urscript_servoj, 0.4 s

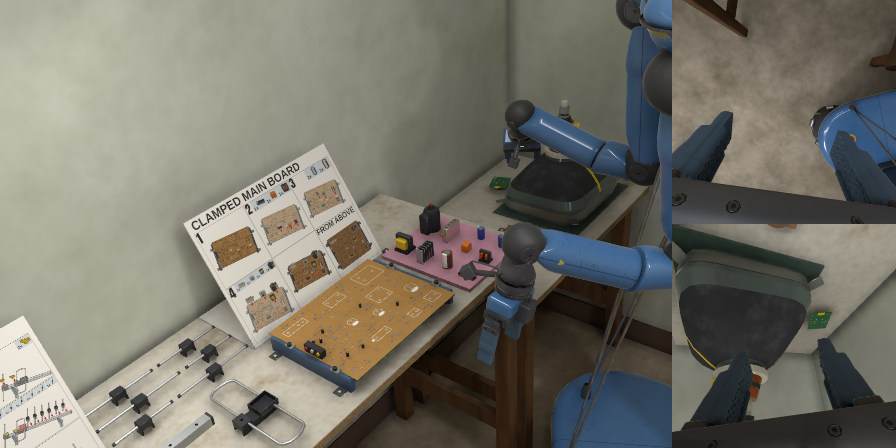R joints 27 -11 120 -32 -93 59, 321 -470 229, -3 -58 -81, 100 -4 -1, 63. L joints 17 -14 129 0 -103 135, 362 302 226, 19 6 -98, -46 -88 -14, 94. Torso joints 662. Base. Camera 321 1402 1174, 25 -82 -51, -97 -21 -12
servoj([0.4685, -0.1942, 2.0971, -0.5607, -1.6178, 1.0338]) # right
rq_move(83) # right
servoj([0.3007, -0.2485, 2.2514, 0.0043, -1.8005, 2.3545]) # left
rq_move(0) # left
set_torso([0.662])
set_base([0.000, 0.000, 0.0000])

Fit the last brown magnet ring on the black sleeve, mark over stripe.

servoj([0.2298, -0.0857, 1.6479, -0.6787, -1.6337, 1.6507]) # right
set_base([0.000, 0.000, 0.0002])
